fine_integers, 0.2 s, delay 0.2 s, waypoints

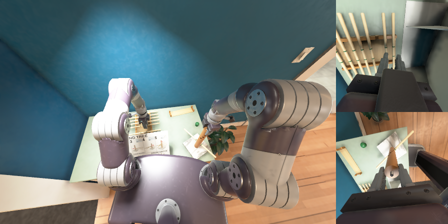R 323 -201 325, 1 -1 -100, -97 -22 -1, 37. L 413 212 147, -19 -6 -98, -98 -5 19, 23. Base. Camera 14 6 933, 57 4 -82, 8 -100 0
32279,-20075,32524,24557,-19582,189,3724,41318,21196,14744,21491,-20410,-1424,2264,0,0,0

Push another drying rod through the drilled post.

32252,-20019,32358,24413,-19751,136,0,40192,32092,11999,22621,-18961,-1907,2264,22,-19,1
